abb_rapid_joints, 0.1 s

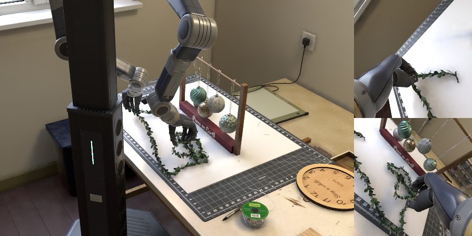R joints -28 -66 -17 81 85 51 -27, -16 -280 171, 3 -2 -100, 84 -55 4, 32, tips 15 23 125, 21 70 125, 4 70 125, -12 71 122, -28 73 109. L joints -81 10 12 48 -41 -71 119, 276 -22 101, 0 1 -100, -86 -52 0, 0, tips 14 -40 125, 20 -55 126, 4 -51 125, -12 -47 122, -27 -49 109. Torso joints 832. Camera -1387 -538 1088, 84 17 -51, 21 -98 3
T_ROB_R: MoveAbsJ [-27.7,-65.7,-17.1,80.8,85.3,50.8,-27.2], vmax, fine, tool0;
T_ROB_R: g_MoveTo 32.5;
T_ROB_R: Set_thumb [14.9,22.8,124.6];
T_ROB_R: Set_index [21.1,70.3,125.4];
T_ROB_R: Set_middle [3.7,70.1,125.0];
T_ROB_R: Set_ring [-12.4,70.8,121.5];
T_ROB_R: Set_little [-27.5,72.9,109.3];
T_ROB_L: MoveAbsJ [-80.9,9.7,12.4,47.7,-41.4,-70.7,118.8], vmax, fine, tool0;
T_ROB_L: g_MoveTo 0.0;
T_ROB_L: Set_thumb [14.4,-39.5,125.2];
T_ROB_L: Set_index [19.8,-55.0,126.4];
T_ROB_L: Set_middle [4.3,-50.8,125.4];
T_ROB_L: Set_ring [-12.3,-47.0,121.6];
T_ROB_L: Set_little [-27.4,-48.6,108.9];
Set_torso [831.9];

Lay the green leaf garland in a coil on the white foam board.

T_ROB_R: MoveAbsJ [-26.9,-65.3,-16.3,81.8,86.4,50.0,-28.7], vmax, fine, tool0;
T_ROB_R: g_MoveTo 31.9;
T_ROB_R: Set_thumb [14.9,23.8,124.7];
T_ROB_R: Set_index [20.9,69.8,125.6];
T_ROB_R: Set_middle [3.7,70.2,125.0];
T_ROB_R: Set_ring [-13.0,70.6,121.4];
T_ROB_R: Set_little [-27.8,72.9,109.6];
T_ROB_L: MoveAbsJ [-80.8,9.6,12.5,47.9,-41.4,-70.6,118.6], vmax, fine, tool0;
T_ROB_L: Set_thumb [17.0,-64.7,115.0];
T_ROB_L: Set_index [19.5,-39.9,120.5];
T_ROB_L: Set_middle [4.8,-44.8,122.3];
T_ROB_L: Set_ring [-12.3,-47.5,121.6];
T_ROB_L: Set_little [-27.4,-48.5,108.9];
